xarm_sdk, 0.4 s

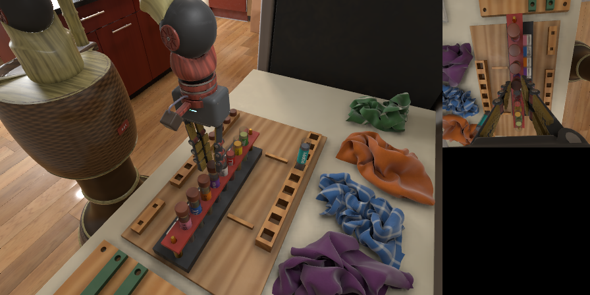R 605 -191 177, 6 -1 -100, -98 20 -6, 24. Camera 759 -543 595, -25 67 -70, 95 31 -4
arm.set_servo_cartesian([604.9, -191.4, 177.4, -176.6, 0.0, -101.5])
arm.set_gripper_position(156)

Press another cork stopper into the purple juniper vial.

arm.set_servo_cartesian([602.0, -190.1, 164.3, -176.4, -0.1, -101.5])
arm.set_gripper_position(94)
